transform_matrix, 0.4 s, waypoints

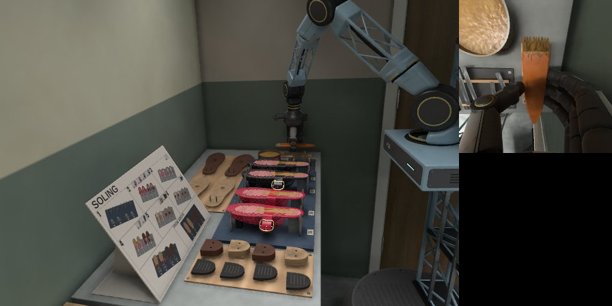R 470 -515 56, -2 -6 -100, -15 -99 7, 37, tips 0 -32 176, 30 29 178, 0 29 178, -30 28 178. Camera 592 1147 604, 12 -94 -33, -99 -10 -6
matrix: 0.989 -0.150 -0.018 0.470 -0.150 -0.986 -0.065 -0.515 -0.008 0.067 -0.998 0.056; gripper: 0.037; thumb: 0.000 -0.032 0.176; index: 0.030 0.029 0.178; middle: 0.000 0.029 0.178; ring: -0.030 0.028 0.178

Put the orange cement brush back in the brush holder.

matrix: 0.989 -0.150 -0.018 0.471 -0.150 -0.986 -0.065 -0.514 -0.008 0.067 -0.998 0.053; gripper: 0.022; thumb: 0.000 -0.008 0.168; index: 0.030 0.015 0.174; middle: 0.000 0.013 0.173; ring: -0.030 0.015 0.174
